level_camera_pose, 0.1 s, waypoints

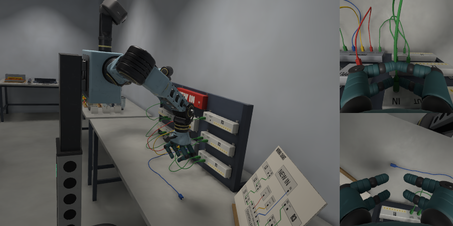R 75 416 937, 2 100 2, -68 0 73, 24, tips 19 -20 109, 19 20 109, -19 20 109, -19 -20 109. L 0 311 1563, 5 100 2, -45 0 89, 0, tips 19 5 107, 19 -5 107, -19 -11 108, -19 11 108. Base. Camera 589, 2 22 97, 100 -9 0
R519604484502600502432500573024t500500500i500500500m500500500r500500500 L500578641505600502455500589000t500500500i500500500m500500500r500500500 B500500500

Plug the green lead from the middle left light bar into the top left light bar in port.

R519604484501600502432500573025t500499500r500499500 L502578642505600503456500590000t500487489i500519480m500521479r500479479 B501500500
